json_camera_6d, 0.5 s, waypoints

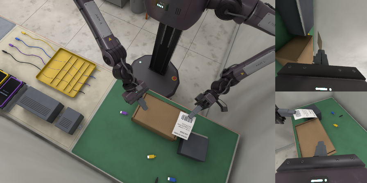R 33 74 795, 45 75 49, -72 63 -29, 0. L 248 115 792, -74 65 -17, 0 -25 -97, 0. Base. Camera 910, 5 -37 -93
{"right": {"position": [0.033, 0.074, 0.795], "rotation": [0.523, 0.221, -0.823, -0.723, 0.627, -0.291], "gripper": 0.000}, "left": {"position": [0.248, 0.115, 0.792], "rotation": [0.671, 0.718, -0.185, 0.001, -0.250, -0.968], "gripper": 0.000}, "base": [0.000, 0.000, 0.000]}

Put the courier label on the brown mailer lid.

{"right": {"position": [0.034, 0.074, 0.795], "rotation": [0.523, 0.221, -0.823, -0.722, 0.627, -0.291], "gripper": 0.000}, "left": {"position": [0.151, 0.056, 0.809], "rotation": [0.614, 0.766, -0.190, -0.022, -0.224, -0.974], "gripper": 0.000}, "base": [0.000, 0.000, 0.000]}
